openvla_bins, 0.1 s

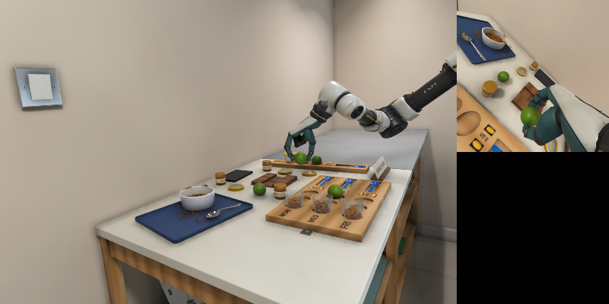R 242 15 956, 7 98 18, -89 -2 46, 35, tips 15 21 124, 23 71 125, 7 71 125, -10 43 56, -22 42 51. Base. Camera 316, -7 -98 -18

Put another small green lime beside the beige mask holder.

137 130 113 127 117 126 53 128 128 128 128 128 128 128 128 128 128 128 128 128 128 128 128 128 128
